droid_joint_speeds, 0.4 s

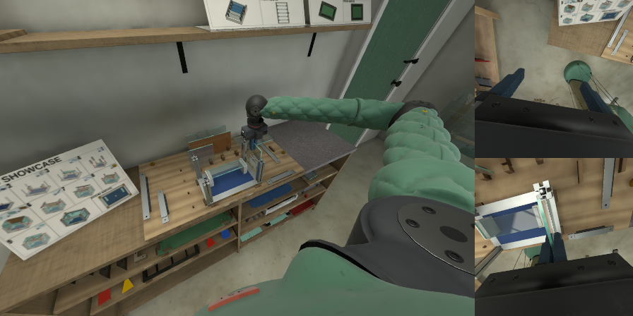R joints 76 71 -82 123 -97 88 52, 624 -372 1049, 0 0 -100, 0 -100 0, 4. L joints 24 112 -2 113 118 -101 21, 496 601 1434, 0 0 -100, 0 -100 0, 110. Torso joints 775. Base. Head -27 43. Camera 132 -36 1539, 64 -33 -69, -45 -89 0

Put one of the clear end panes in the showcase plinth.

[-0.13, -0.02, -0.05, -0.03, -0.13, -0.12, 0.00, 1.00, 0.00, 0.00, 0.00, 0.00, 0.00, 0.00, 0.00, 0.00, 0.001, 0.000, 0.000, 0.000, 0.00, 0.00]
